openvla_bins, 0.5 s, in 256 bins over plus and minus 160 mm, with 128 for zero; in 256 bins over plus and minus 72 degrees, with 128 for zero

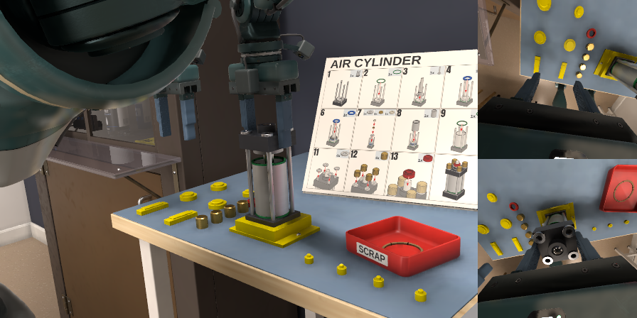R 46 -34 805, 9 97 23, 68 11 -72, 65. L -116 -51 935, 8 97 23, 68 12 -72, 66. Base. Camera 310, -8 -97 -22

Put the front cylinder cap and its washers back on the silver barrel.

129 142 131 128 128 128 136 128 128 128 128 128 128 153 128 128 128
